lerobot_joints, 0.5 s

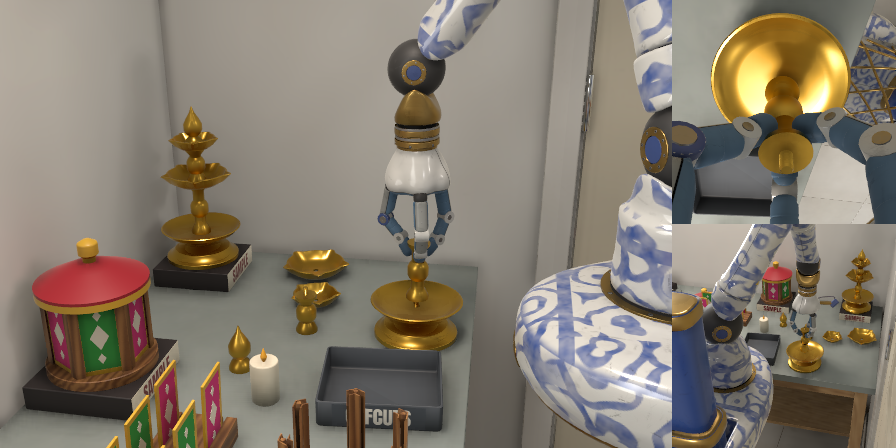R joints 64 27 44 128 -31 38 -161, 369 -150 133, -3 1 -100, -96 28 3, 13, tips 0 -13 143, 12 8 144, -14 8 144. Torso joints 537. Base. Camera 237 842 555, 23 -91 -36, -97 -24 -2
{"j1.pos": 64.2, "j2.pos": 26.9, "j3.pos": 44.2, "j4.pos": 128.1, "j5.pos": -31.0, "j6.pos": 38.1, "j7.pos": -161.0, "grip.pos": 9, "thumb_x.pos": 0.0, "thumb_y.pos": -13.1, "thumb_z.pos": 143.5, "index_x.pos": 11.7, "index_y.pos": 7.9, "index_z.pos": 143.6, "middle_x.pos": -13.6, "middle_y.pos": 8.4, "middle_z.pos": 143.7, "t1.pos": 537.2, "forward.pos": 0.0, "left.pos": 0.0, "turn_left.pos": 0.0}

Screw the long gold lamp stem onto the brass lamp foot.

{"j1.pos": 62.6, "j2.pos": 28.7, "j3.pos": 42.2, "j4.pos": 128.2, "j5.pos": -33.2, "j6.pos": 36.4, "j7.pos": -159.4, "grip.pos": 0, "thumb_x.pos": -1.0, "thumb_y.pos": 3.6, "thumb_z.pos": 133.5, "index_x.pos": -12.1, "index_y.pos": -5.0, "index_z.pos": 126.6, "middle_x.pos": 10.5, "middle_y.pos": -2.8, "middle_z.pos": 128.4, "t1.pos": 537.3, "forward.pos": 0.2, "left.pos": 0.1, "turn_left.pos": 0.0}
